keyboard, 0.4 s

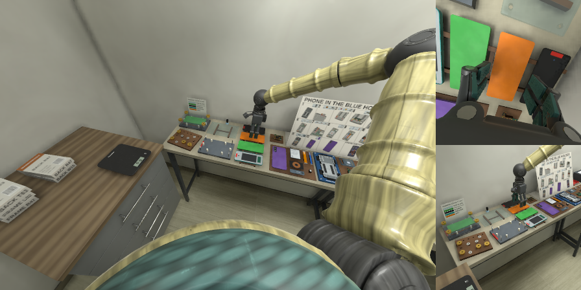R 230 604 701, 1 100 0, 27 0 96, 77. Base. Head -19 46. Camera 665, 0 72 69, 100 0 0

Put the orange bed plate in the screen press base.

> a2 f4
